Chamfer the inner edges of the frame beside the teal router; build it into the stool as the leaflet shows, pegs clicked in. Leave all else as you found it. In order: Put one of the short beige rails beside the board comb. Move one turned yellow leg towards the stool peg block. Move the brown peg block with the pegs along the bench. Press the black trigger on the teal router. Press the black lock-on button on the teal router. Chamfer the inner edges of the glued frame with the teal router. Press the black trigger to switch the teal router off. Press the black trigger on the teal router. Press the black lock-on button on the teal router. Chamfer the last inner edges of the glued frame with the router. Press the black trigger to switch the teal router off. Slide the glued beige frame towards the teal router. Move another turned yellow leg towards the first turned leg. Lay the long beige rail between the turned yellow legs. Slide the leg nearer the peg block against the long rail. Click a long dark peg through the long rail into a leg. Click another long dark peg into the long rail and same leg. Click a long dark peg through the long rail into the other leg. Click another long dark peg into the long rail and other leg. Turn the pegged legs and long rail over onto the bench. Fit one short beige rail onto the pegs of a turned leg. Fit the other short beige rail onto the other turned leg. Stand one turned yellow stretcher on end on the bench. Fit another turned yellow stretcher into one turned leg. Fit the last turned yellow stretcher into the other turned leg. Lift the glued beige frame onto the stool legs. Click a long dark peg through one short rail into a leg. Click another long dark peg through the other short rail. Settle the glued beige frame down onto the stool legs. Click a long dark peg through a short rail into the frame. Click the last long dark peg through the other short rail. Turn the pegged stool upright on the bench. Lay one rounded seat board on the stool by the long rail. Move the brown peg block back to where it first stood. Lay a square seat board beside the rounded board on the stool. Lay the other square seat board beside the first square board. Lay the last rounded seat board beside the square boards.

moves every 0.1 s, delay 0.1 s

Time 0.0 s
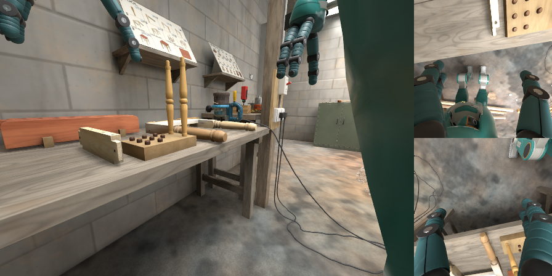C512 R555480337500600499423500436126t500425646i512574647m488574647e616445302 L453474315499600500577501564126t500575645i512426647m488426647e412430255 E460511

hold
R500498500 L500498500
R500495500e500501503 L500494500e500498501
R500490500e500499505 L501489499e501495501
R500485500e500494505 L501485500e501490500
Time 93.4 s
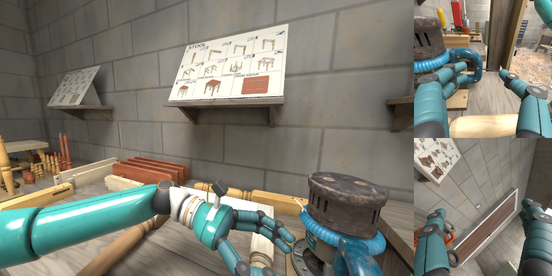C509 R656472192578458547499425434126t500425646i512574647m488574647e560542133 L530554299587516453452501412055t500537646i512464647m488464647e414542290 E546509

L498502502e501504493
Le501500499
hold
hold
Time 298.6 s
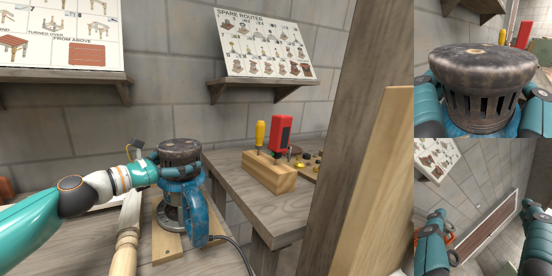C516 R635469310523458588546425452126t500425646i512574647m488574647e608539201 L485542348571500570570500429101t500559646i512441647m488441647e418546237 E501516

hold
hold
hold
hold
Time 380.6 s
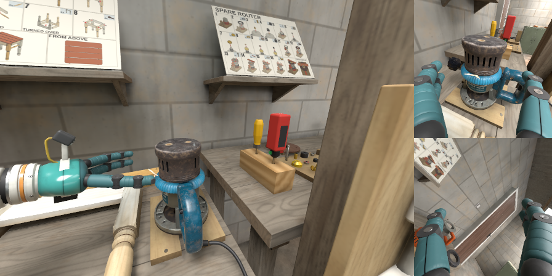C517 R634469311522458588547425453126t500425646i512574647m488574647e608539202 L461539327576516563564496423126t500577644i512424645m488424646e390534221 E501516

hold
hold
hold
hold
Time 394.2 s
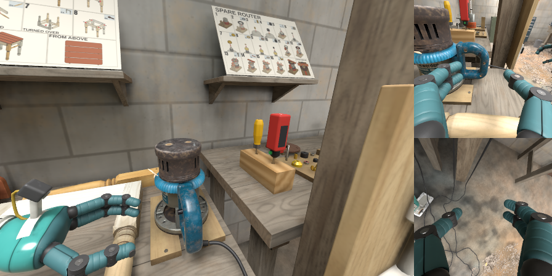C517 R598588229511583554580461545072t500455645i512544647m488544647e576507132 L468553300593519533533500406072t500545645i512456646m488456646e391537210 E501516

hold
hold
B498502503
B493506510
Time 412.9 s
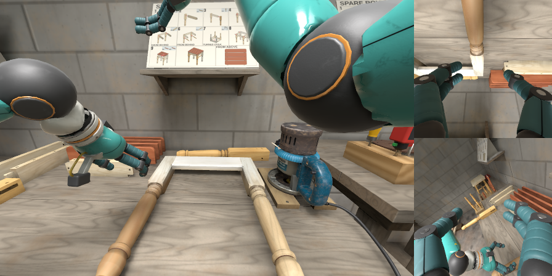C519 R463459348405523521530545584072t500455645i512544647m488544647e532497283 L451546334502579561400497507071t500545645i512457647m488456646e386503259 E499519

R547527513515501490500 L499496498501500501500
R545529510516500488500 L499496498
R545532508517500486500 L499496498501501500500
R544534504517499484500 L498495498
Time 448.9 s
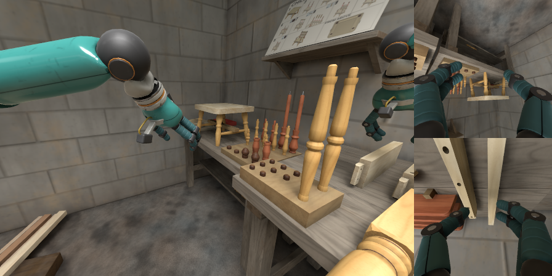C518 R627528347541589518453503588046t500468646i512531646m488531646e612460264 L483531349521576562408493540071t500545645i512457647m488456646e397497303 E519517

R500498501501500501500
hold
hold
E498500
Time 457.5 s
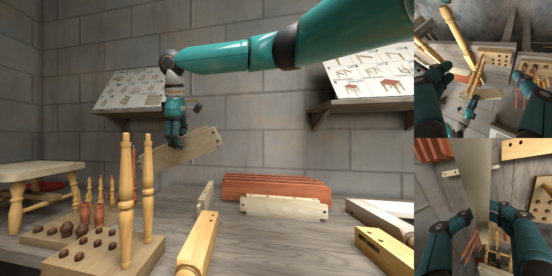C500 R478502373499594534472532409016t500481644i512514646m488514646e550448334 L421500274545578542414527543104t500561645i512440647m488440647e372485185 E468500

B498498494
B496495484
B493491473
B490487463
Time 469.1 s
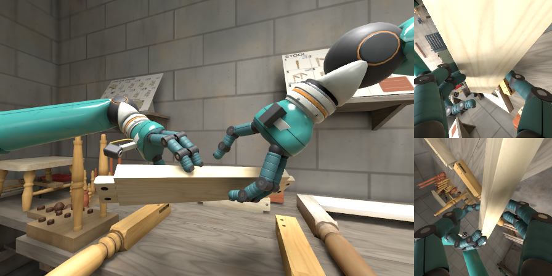C500 R511512318434565538529568432072t500455645i512544647m488544647e615471260 L492517316571557459474576560071t500547645i512456647m488461646e391501300 E521500

hold
R501499499
R503497498
R507493496
R512488493
R516484491
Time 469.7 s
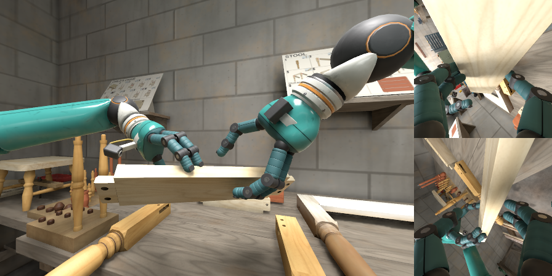C500 R514510317434565538528568432072t500455645i512544647m488544647e617470259 L492517316571557459474576560071t500547645i512456647m488461647e391501300 E521500

R517483490
R516484491
R512488493e507490488
R507493496
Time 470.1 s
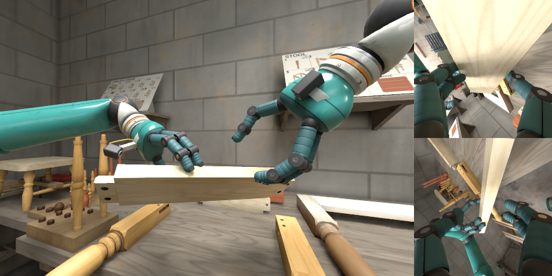C500 R521503313434565538528568432072t500455645i512544647m488544647e622466252 L492517316571557459474576560071t500547645i512456647m488461647e391501300 E521500

R503497498
hold
hold
hold
R499507501500503502500t500508500i500492500m500492500
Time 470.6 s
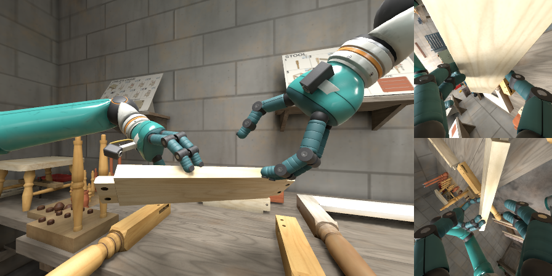C500 R522501312434565538529568432072t500455645i512544647m488544647e623464249 L492517316571557459474576560071t500547645i512456647m488461647e391501300 E521500

R497513503500506504500t500503500i500498500m500497500
R495518505500508505500t500514498i500490499m500490499
R494519506500509505500t500505500i500495500m500495500
R493515505t500505500i500495500m500495500
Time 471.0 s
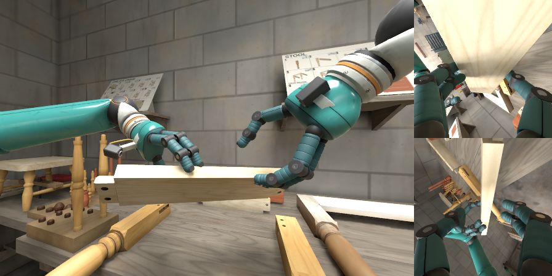C500 R521506313434562543520569430061t500461645i512540647m488539646e623468250 L492517316571557459474576560071t500547645i512456647m488461647e391501300 E521500

R492511505t500504500i500496500m500496500
R492509506t500515497i500489498m500489498
R492508506500500501500t500503500i500497500m500497500
R493507505t500495501i500501501m500502501
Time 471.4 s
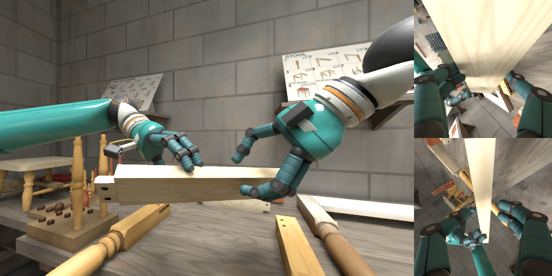C500 R518512316435561545515569429044t500471644i512532646m488531646e621473253 L492517316571557459474576560071t500547645i512456647m488461647e391501300 E521500

R495505504i500504501
R497502502
Rm500501500
hold
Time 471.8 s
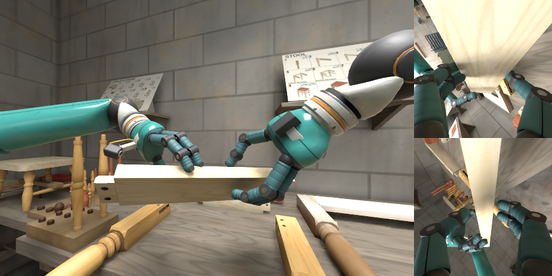C500 R515514318434560545515569429049t500466645i512532647m488533647e619475256 L492517316571557459474576560071t500547645i512456647m488461647e391501300 E521500

hold
R500500500t500505500i500495500m500495500
hold
Rt500505500i500495500m500495500
Rt500505500i500495500m500495500
Rt500505500i500495500m500495500
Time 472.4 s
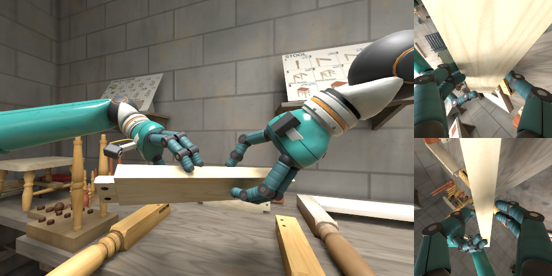C500 R515514318434560545515569429041t500470645i512528647m488529647e619475256 L492517316571557459474576560071t500547645i512456647m488461647e391501300 E521500

Rt500505500i500495500m500495500
Rt500505500i500495500m500495500
Rt500505500i500495500m500495500
Rt500505500i500495500m500495500
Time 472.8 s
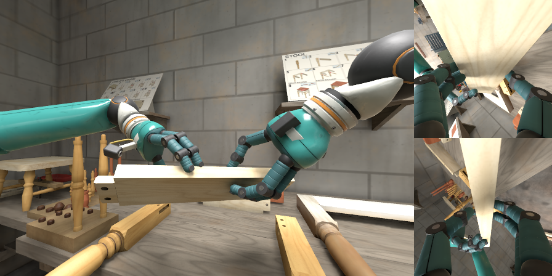C500 R515514318434560545515569429030t500476645i512523647m488523647e619475256 L492517316571557459474576560071t500547645i512456647m488461647e391501300 E521500

Rt500505500i500495500m500495500
Rt500505500i500495500m500494500
Rt500505500i500499500m500499500
Rt500505498i500496498m500495498
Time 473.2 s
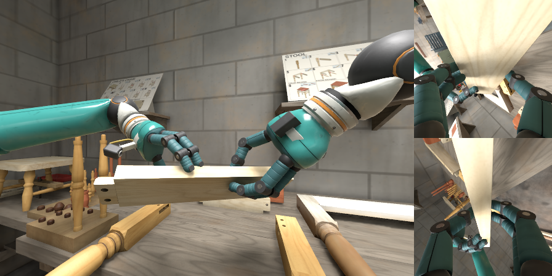C500 R515514318434560545515569429020t500482646i512518647m488518647e619475256 L492517316571557459474576560071t500547645i512456647m488461647e391501300 E521500

Rt500516493i500487495m500486495
Rt500525486i500478490m500477490
Rt500528485i500476490m500476489
Rm500476489
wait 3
Lt500482499i500516499m500511499
Lt500501500i500500501m500501500
Lt500502500i500499500m500498500
Lt500503500i500498500m500497500
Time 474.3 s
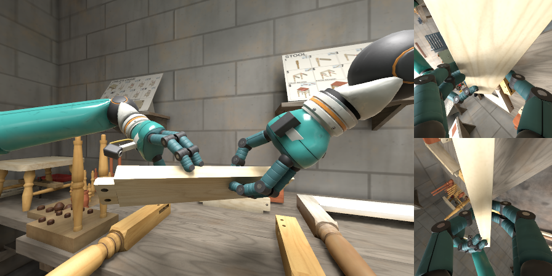C500 R515514318434560545515569429016t500484645i512517646m488517646e619475256 L492517316571557459474576560074t500548645i512454647m488461647e391501300 E521500

Lt500503500i500497500m500495500
Lt500506500i500492500m500487500
Lt500515500i500486500m500481500
Li500489499
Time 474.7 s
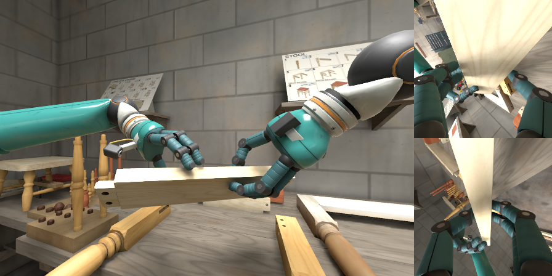C500 R515514318434561545515569429016t500484645i512517646m488517646e619475256 L492517316571557459474576560086t500554645i512449648m488452647e391501300 E521500

Lt500506500i500494499
Lt500499500
Lm500499500
hold
hold
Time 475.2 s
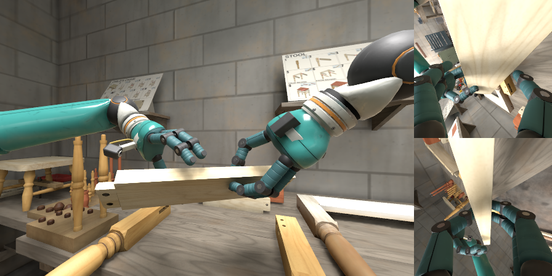C500 R515514318435561545515569429016t500484645i512517646m488517646e619475256 L492517316571557459474576560104t500562645i512440647m488440647e391501300 E521500

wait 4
L499499500
L498498501
L496497502
L496497502
hold
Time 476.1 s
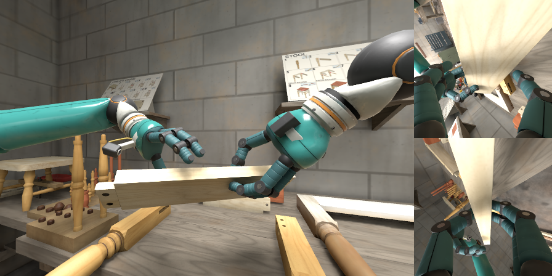C500 R515514318434561545515569429016t500484645i512517646m488517646e619475256 L491516317571557459474576560104t500562645i512440647m488440647e390501300 E521500

hold
hold
L505505500502506502500
L509509500503511504500
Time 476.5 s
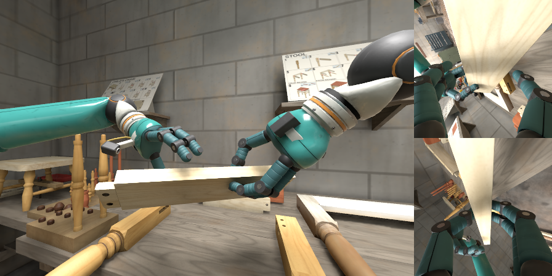C500 R515514318434561545515569429016t500484645i512517646m488517646e619475256 L491516317570558458474575560104t500562645i512440647m488440647e390500300 E521500

L510509499502508503500
L508507496
L504505497
hold
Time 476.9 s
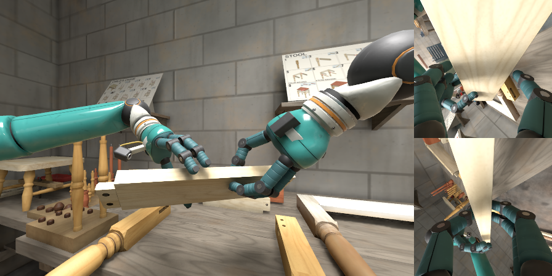C500 R515514318435561545515569429016t500484645i512517646m488517646e619475256 L495519316564561453478573565105t500562645i512440647m488440647e397503305 E521500

L500500500
hold
Lt500496500i500504500m500503500
Lt500495500i500505500m500504500
Li500505500m500504500
Lt500497500i500505500m500504500
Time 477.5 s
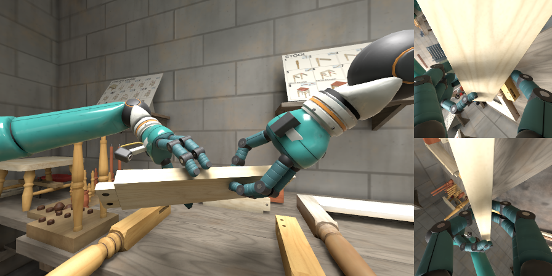C500 R515514318434561545515569429016t500484645i512517646m488517646e619475256 L495520316564561453478573565097t500557645i512444647m488443647e397503304 E521500

Lt500498500i500505500m500504500
Lt500498500i500505500m500504500
Lt500497500i500505500m500505500
Lt500496500i500505500m500505500
Lt500496500i500505500m500505500
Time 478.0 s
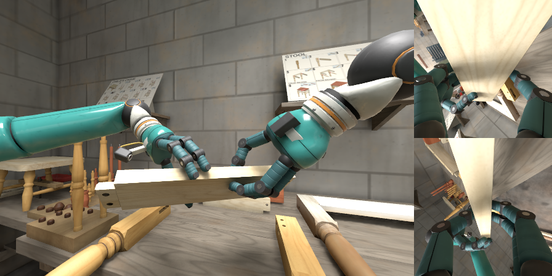C500 R515514318434561545515569429016t500484645i512517646m488517646e619475256 L495520316564561453478573565088t500555645i512451647m488448647e397503304 E521500

Lt500496500i500505500m500505500
Lt500497500i500501500m500505500
Lt500496500m500505500
Lt500496500i500499500m500505500
R500499499500500500500 Lt500500501i500501500m500501500
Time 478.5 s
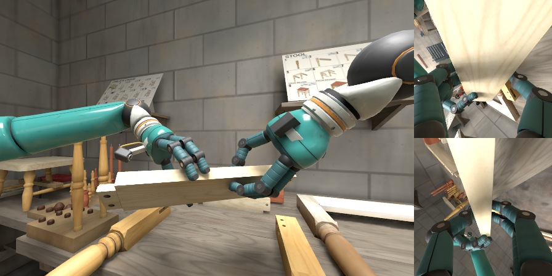C500 R515514318435561545515569429016t500484645i512517646m488517646e619475256 L495520316564561453478573565079t500550645i512453647m488454647e397503304 E521500

Lt500488500i500511500m500510500
Lt500475497i500520498m500520498
Lt500466494i500526496m500527496
hold
Lt500466493i500528495m500529495
R500500500
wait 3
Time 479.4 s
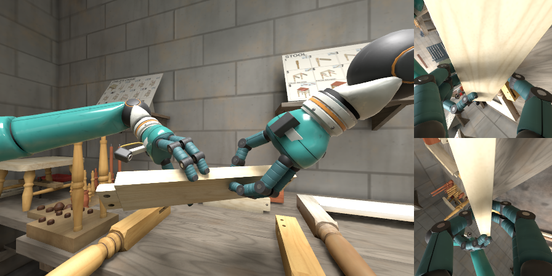C500 R515514318435561545515569429017t500484645i512517646m488518647e619475256 L495520316564561453477573565074t500547645i512456646m488455647e397503304 E521500

Rt500514494i500488496m500487495
Rt500501500i500499500m500499500
Rt500499500i500501500m500501500
Rt500498500i500503500m500503500
Rt500497500i500503500m500503500
Rt500491500i500508500m500507500
Rt500483500i500518499m500515499
Rt500477500i500523500m500521499
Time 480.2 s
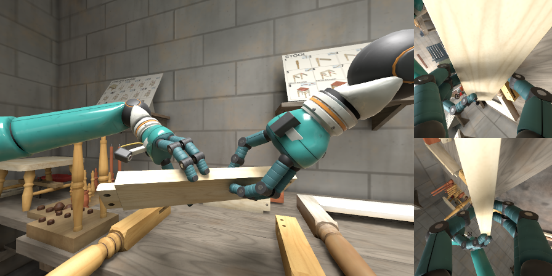C500 R515514318435561545515569429026t500479645i512522646m488522647e619475256 L495520316564561453477573565074t500547645i512456646m488455647e397503304 E521500

Rt500481500i500517500m500518500
Rm500511500
hold
hold
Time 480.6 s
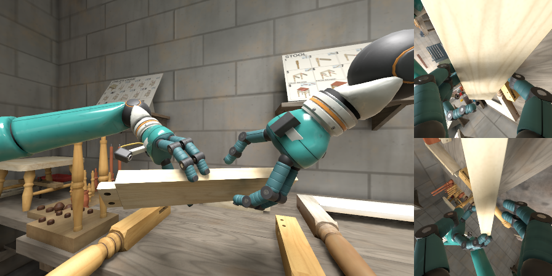C500 R515514318435561545515569429069t500456645i512543646m488542647e619475256 L495520316564561453477573565074t500547645i512456646m488455647e397503305 E521500

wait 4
R501499499
R503497498
R507493495
R512488491
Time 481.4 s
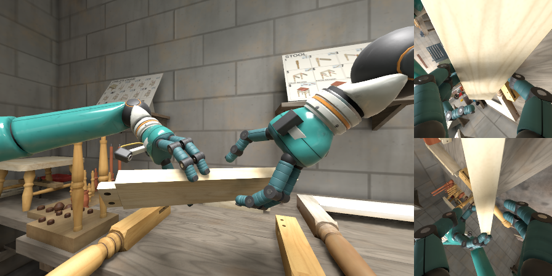C500 R516513317435561545515569429072t500455645i512543646m488544647e620475255 L495520316564561453477573565074t500547645i512456646m488455647e397503304 E521500

R516485489
R517484488e512483481
R515486489
R512489492
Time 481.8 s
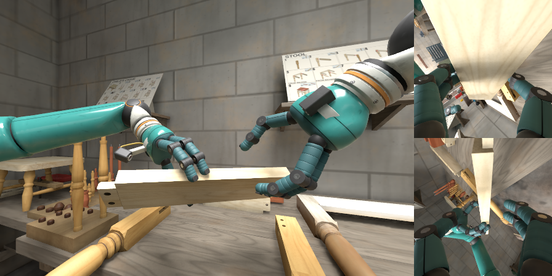C500 R523507312435560546515569429072t500455645i512543646m488544647e625469248 L495520316564561453477573565074t500547645i512456646m488455647e397503304 E521500

R507493495
hold
hold
R500500500
hold
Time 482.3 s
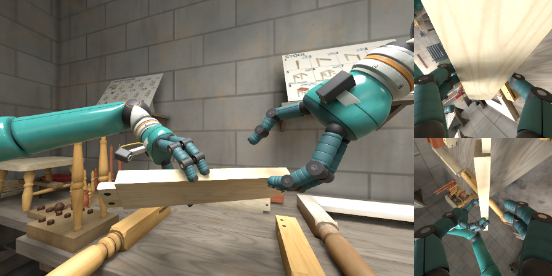C500 R526504310435561545515569429072t500455645i512543646m488544647e627466244 L495520316564561453477573565074t500547645i512456646m488455647e397503304 E521500

L493496503501498502500
L482490509502496507500
L471481513502494511500
L463471514502492513500e481460495
